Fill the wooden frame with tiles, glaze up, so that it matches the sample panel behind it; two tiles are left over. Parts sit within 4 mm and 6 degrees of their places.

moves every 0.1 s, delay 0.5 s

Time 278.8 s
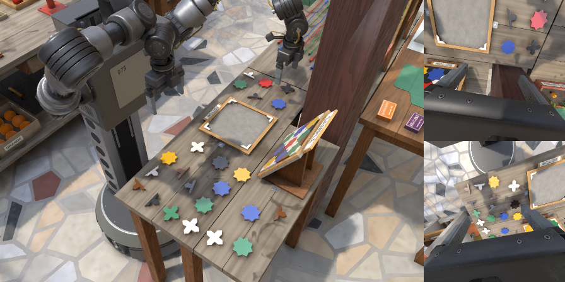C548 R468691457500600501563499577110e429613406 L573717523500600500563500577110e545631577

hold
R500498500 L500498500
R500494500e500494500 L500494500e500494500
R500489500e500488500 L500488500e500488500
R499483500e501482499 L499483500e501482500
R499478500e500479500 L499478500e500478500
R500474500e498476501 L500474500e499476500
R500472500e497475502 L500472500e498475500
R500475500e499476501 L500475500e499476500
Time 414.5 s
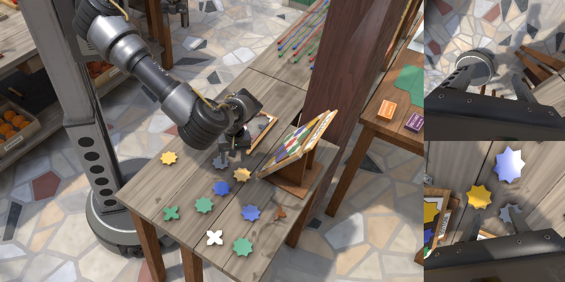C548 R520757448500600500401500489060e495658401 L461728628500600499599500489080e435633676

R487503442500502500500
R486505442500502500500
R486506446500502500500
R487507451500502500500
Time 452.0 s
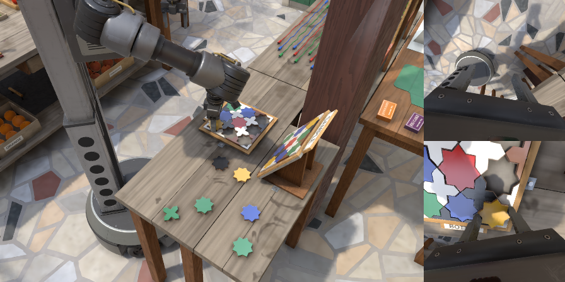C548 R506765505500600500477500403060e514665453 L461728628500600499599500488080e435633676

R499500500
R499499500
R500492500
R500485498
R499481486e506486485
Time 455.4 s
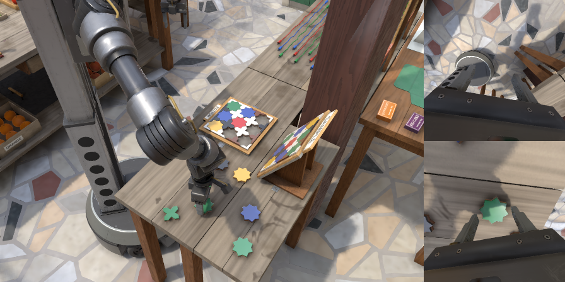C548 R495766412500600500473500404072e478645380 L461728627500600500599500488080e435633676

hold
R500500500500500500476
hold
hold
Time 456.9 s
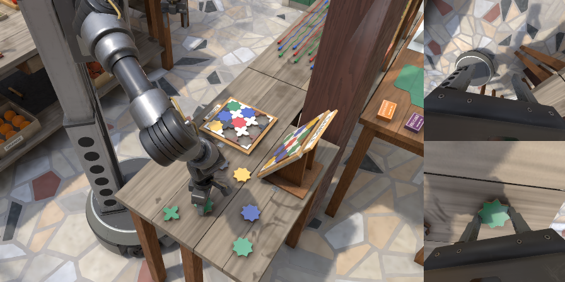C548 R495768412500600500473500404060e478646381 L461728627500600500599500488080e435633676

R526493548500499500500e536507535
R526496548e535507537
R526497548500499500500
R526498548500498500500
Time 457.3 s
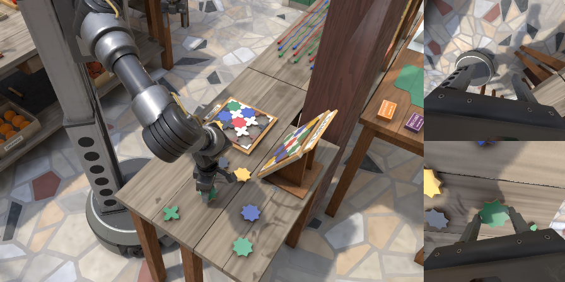C548 R500760422500600500473500404060e482644383 L461728627500600500599500488080e435633676

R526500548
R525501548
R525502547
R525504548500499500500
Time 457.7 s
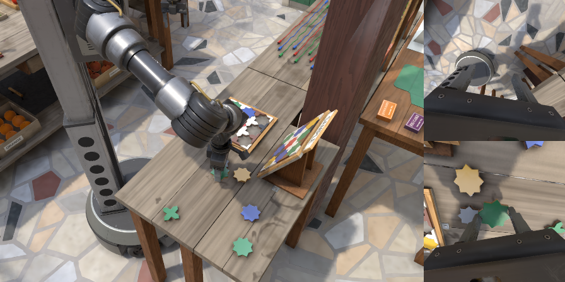C548 R511757441500600500474500403060e497647396 L461728627500600500599500488080e435633676

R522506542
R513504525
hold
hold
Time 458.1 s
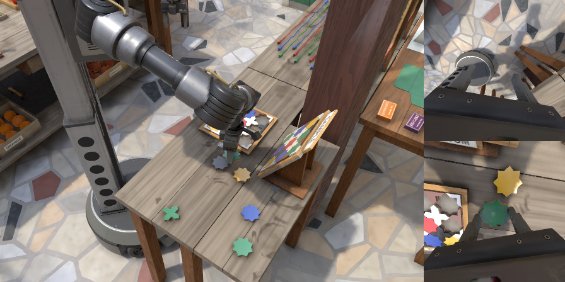C548 R522757460500600500476500403057e508651413 L461728628500600500599500488080e435633676

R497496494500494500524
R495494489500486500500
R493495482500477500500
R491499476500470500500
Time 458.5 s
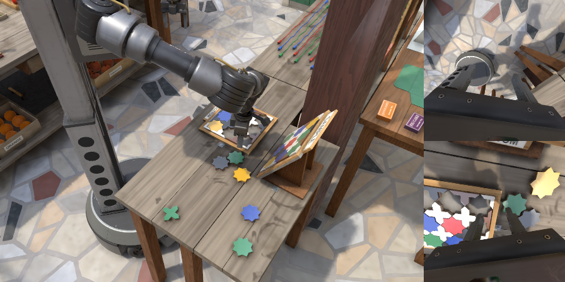C548 R530759477499600500477500403048e514654430 L461728628500600499599500489080e435633676

R490506475500466500500
R491512480501466500500
R494515487501474500500
R498513494500484500500
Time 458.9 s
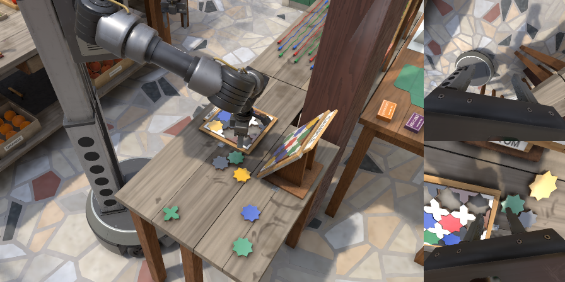C548 R529757475499600500485500401053e514653428 L461728627500600500599500488080e435633676

R499508498
R500502501500498500500
R500500500
hold
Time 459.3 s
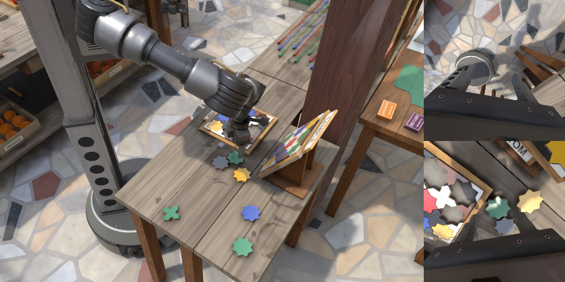C548 R526759466500600500530500404072e512651421 L461728627500600500599500489080e435633676

hold
hold
R499506500
R499513499
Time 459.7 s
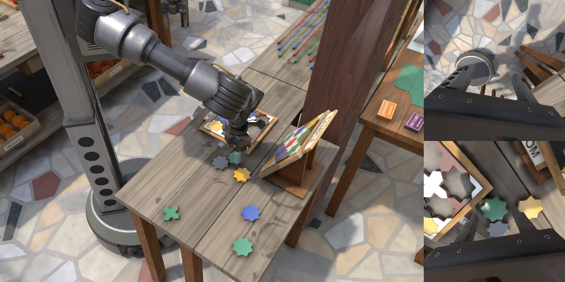C548 R525763464500600500543500410072e512652421 L461728628500600499599500489080e435633676

R499515499
R499512499
R500507500
R500504500
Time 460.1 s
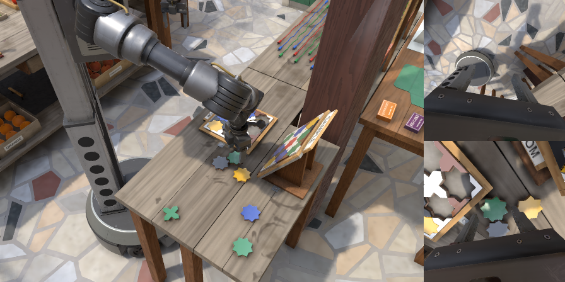C548 R525763464500600500543500410072e512652421 L461728627500600500599500488080e435633676

hold
hold
R500500500500500500476
hold
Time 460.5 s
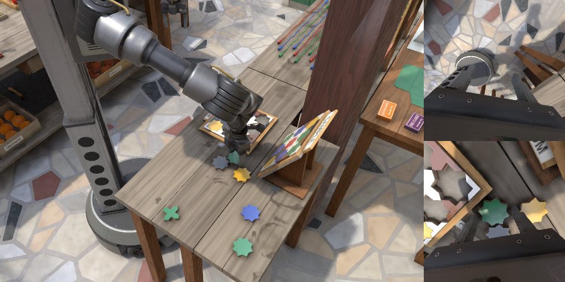C548 R525768464500600500543500410072e511655422 L461728628500600500599500488080e435633676

hold
hold
R500499500
R500494500
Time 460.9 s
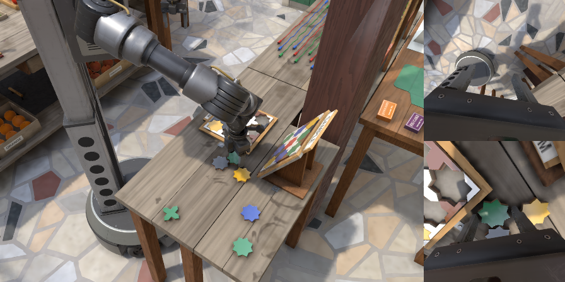C548 R525769464500600500543500410072e511656423 L461728628500600499599500488080e435633676

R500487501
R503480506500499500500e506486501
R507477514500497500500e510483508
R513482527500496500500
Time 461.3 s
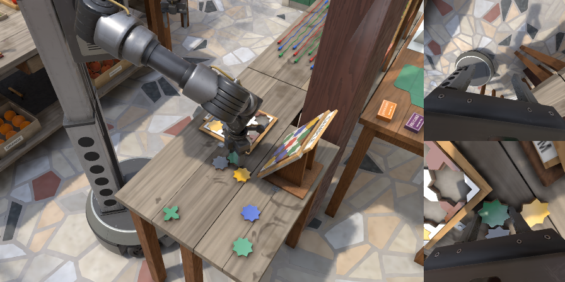C548 R525769464500600500543500410060e511656423 L461728628500600499599500488080e435633676

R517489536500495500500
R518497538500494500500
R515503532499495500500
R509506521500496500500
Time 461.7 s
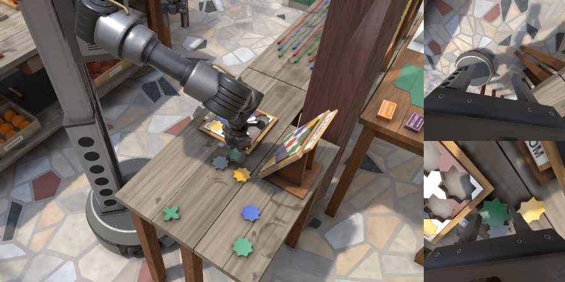C548 R526763465500600500544500410061e512653422 L461728627500600500599500488080e435633676

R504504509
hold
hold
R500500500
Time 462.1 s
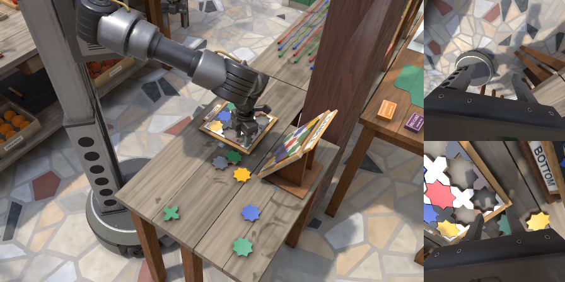C548 R532760479500600500551500414048e517650433 L461728628500600499599500489080e435633676

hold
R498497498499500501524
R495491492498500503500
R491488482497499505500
